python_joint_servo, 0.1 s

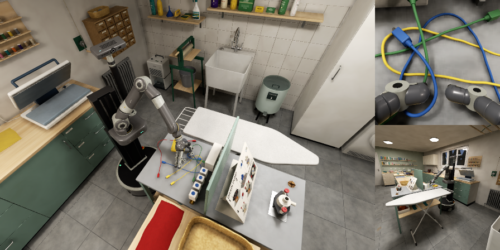R joints -70 37 -49 119 22 8 94, 631 192 901, 59 -10 -80, 2 -99 14, 19, tips 0 -22 158, 30 125 157, 0 20 160, -30 115 165. Torso joints 709. Base. Camera 1153 -302 2134, -47 46 -75, 73 68 -4
arm.servo_j([-1.214, 0.641, -0.861, 2.077, 0.385, 0.136, 1.649])
arm.gripper.move(0.019)
arm.move_thumb(0.000, -0.022, 0.158)
arm.move_index(0.030, 0.125, 0.157)
arm.move_middle(0.000, 0.020, 0.160)
arm.move_ring(-0.030, 0.115, 0.165)
torso.move(0.709)
base.move(0.000, 0.000, 0.000)

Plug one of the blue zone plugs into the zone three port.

arm.gripper.move(0.011)
arm.move_thumb(0.000, -0.018, 0.158)
arm.move_middle(0.000, 0.015, 0.160)
arm.move_ring(-0.030, 0.124, 0.157)
